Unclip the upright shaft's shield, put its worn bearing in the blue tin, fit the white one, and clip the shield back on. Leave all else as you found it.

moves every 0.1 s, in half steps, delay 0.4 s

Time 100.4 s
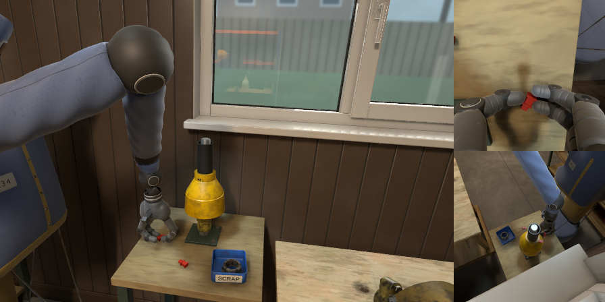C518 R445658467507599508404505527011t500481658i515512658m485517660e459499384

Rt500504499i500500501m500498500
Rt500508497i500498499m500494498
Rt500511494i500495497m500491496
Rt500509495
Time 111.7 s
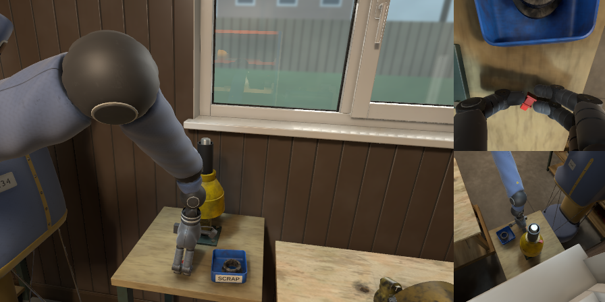C518 R474658435492599506485505401013t500481659i515516659m485517660e460505346

Ri500497501m500501499
Ri500497501
Ri500497502
Ri500497502
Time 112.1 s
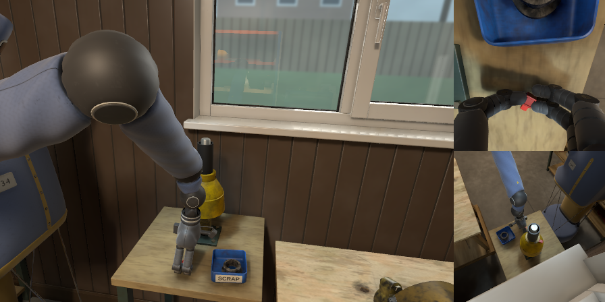C518 R474658435492599506485505401007t500484659i515513659m485514661e460505346

Rt500501500i500502502m500499500
Rt500506498i500499500m500496498
Rt500510495i500497498m500492496
Rt500511494i500494497m500491495
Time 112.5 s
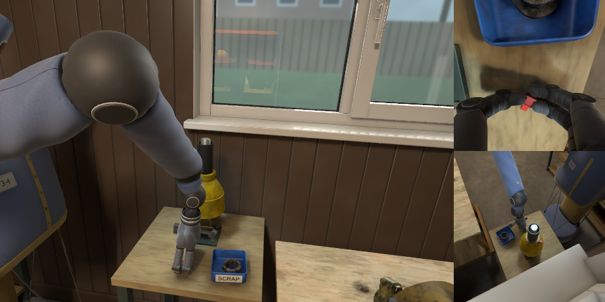C518 R474658435492599506485505401007t500483658i515509658m485515660e460505346

Rt500509495i500495498
Rm500490496
Rt500509496i500498500m500489496
hold
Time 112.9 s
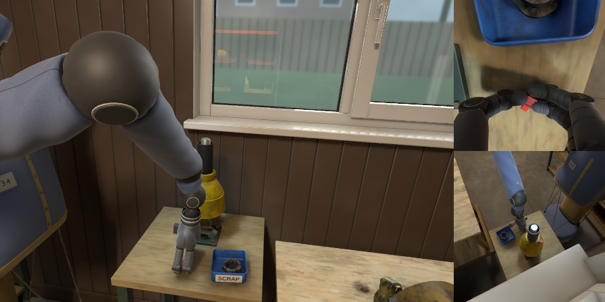C518 R474658435492599506485505401002t500486658i515506657m485515660e460505346

Rt500509495i500498500m500488495
R497492501
R497480501
R499466502t500509496m500489496
R504458500t500507497i500501501m500490497e487474495
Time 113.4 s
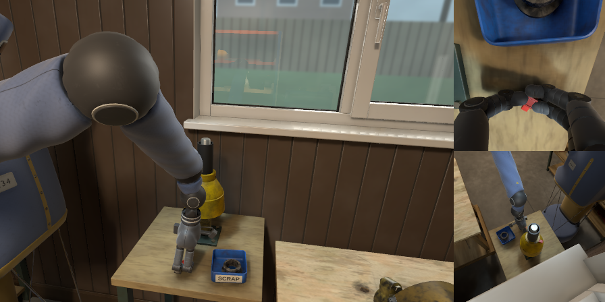C518 R474658435492599507485505401000t500487658i515502656m485515660e460506346

R525448493i500501500m500490496e482466491
R547438487499498502500e479464487
R560428490499488502500
R569424500499478502500
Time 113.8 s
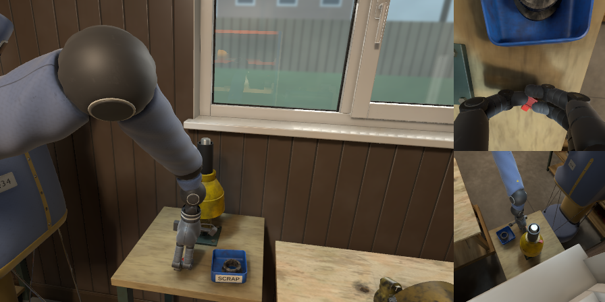C518 R474655435492599507485505401000t500487658i515502656m485515660e459503345

R572422514499474502500t500504497i500501501m500492497
R569424526499474502500
R567426538499472502500t500506496m500491496
R564428545500472500500t500507496i500499500m500490496e488466577
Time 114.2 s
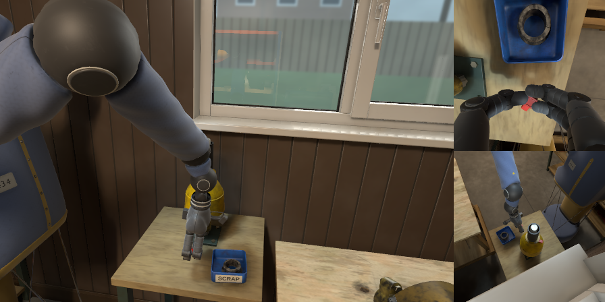C518 R483642433491599506489505401000t500487659i515503656m485515661e454494343

R556432558500472500500t500508495m500490495
R548436567499472502500t500509495i500498499m500489495
R537440578501472503500t500510493i500497498m500488494
R525444586501472503500
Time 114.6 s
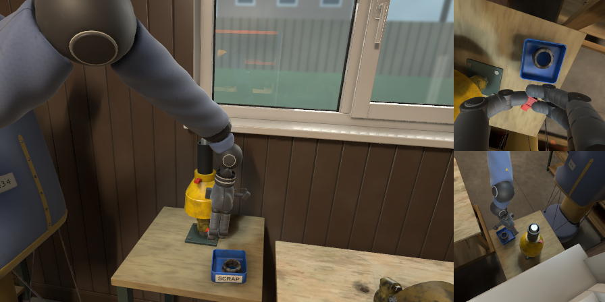C518 R498625437488599504510505401000t500486659i515503657m485514661e451486354

R510450593501472503500t500508495i500500501m500489495
R496456595502474501500t500509495i500500501
R484462593502478501500t500510494i500499500m500488494
R474466585502484501500t500509495m500488495
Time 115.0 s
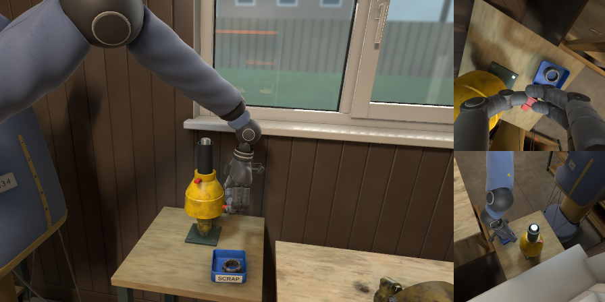C518 R510611452485599501531506405000t500486659i515502657m485514661e448480374

R468480556500492500500t500508495i500501500m500489495
R467488528
R477494510502500501500
hold
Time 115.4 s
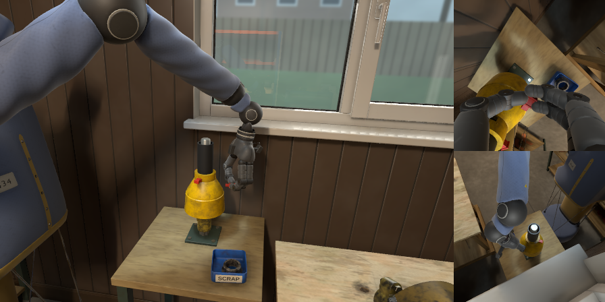C518 R510601472484599499550507414000t500487659i515501657m485514661e443477395

hold
hold
hold
hold
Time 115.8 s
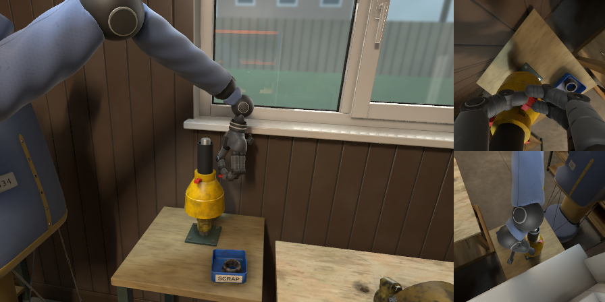C518 R504598480484599499553508416000t500487659i515502657m485514661e441476400

hold
hold
R498498499
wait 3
R491498496
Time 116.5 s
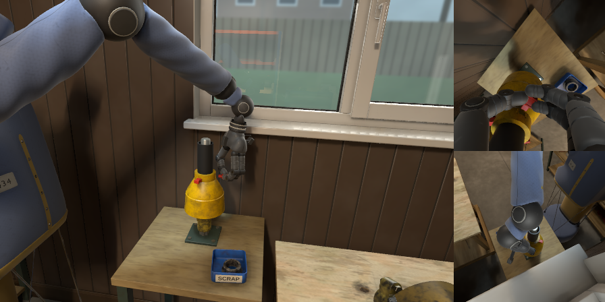C518 R504598480483599499553508415000t500487659i515502657m485514661e441476400

R485498494
R484498496
R486498498
R485498500
R485498500
Rt500509495i500500501m500488494
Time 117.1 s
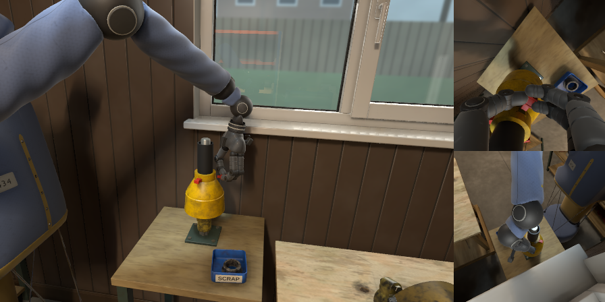C518 R502598479483599499553508415000t500487659i515502657m485514661e441475398

Rt500508495i500501501m500489494
hold
R498498499m500489495
R496498498
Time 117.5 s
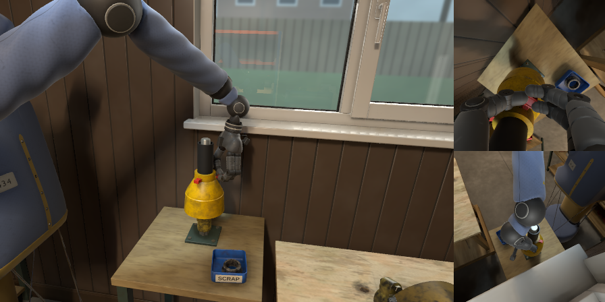C518 R500598479483599499553508415000t500487659i515502657m485514661e441474397

R492498499
R487498499t500509494i500499500m500488494
R484498498t500510494m500487494
R483500500t500511493i500498499m500486493
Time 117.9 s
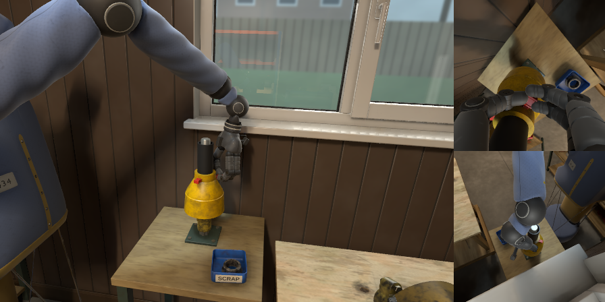C518 R499598479483599499553508415000t500486659i515503658m485514661e441474396

R486500498
R487500499m500487493
R496500498i500497498m500487494
R503500499
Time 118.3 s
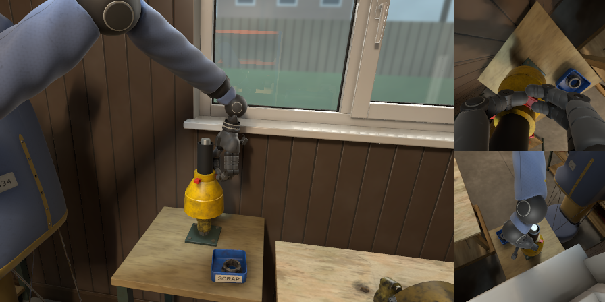C518 R498598479483599499553508415000t500487659i515502658m485515661e440473395

R504500500
hold
hold
R498500499t500509495i500499500m500490496
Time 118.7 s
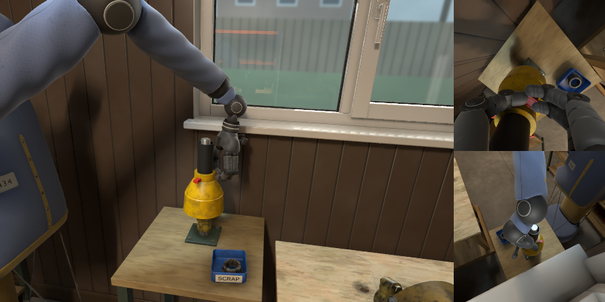C518 R498598479483599499553508415000t500487659i515502657m485515661e440473396

R496498498t500503498i500499500m500497499
Rt500499500i500501500m500501500
Rt500498500i500503500m500502500
Rt500497500i500504500m500504500
Rt500496500i500505500m500505500
